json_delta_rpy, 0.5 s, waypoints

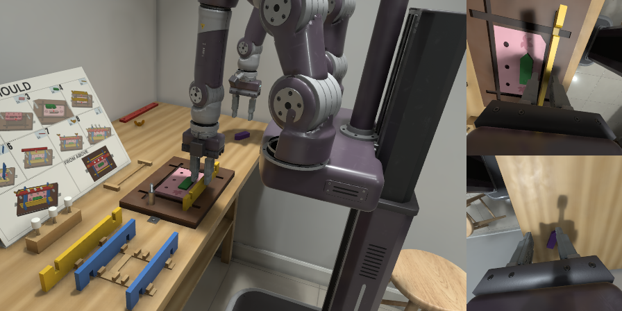R 301 -274 116, 0 0 -100, 100 1 0, 46. L 293 89 56, 0 0 -100, -100 0 0, 26. Base. Camera 5 811 494, 25 -87 -43, -94 -32 9

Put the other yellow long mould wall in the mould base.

{"right": {"position": {"x": -0.5, "y": 0.6, "z": 0.8}}, "left": {"position": {"x": 31.5, "y": 86.3, "z": 35.3}, "rotation": {"roll": 0.4, "pitch": -0.3, "yaw": 0.0}, "grip": 0.34}, "base": {"forward": 0.0, "left": -0.1, "turn_left": 0.0}}
